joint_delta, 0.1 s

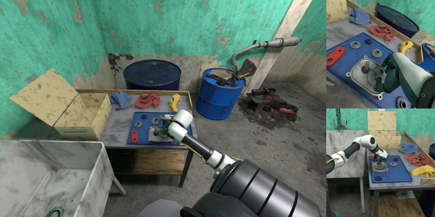R joints -6 38 115 20 -66 52, 441 -380 863, 13 23 -97, 86 -50 0, 20, tips 17 23 106, 17 72 107, 6 44 73, -10 40 64, -21 39 59. Torso joints 364. Base. Head -39 41. Camera 69 -58 1473, 57 -48 -67, -63 -78 1

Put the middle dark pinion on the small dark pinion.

R548522514546447470495t500505499i501494498m500500498r500501499l500500499 B500500500
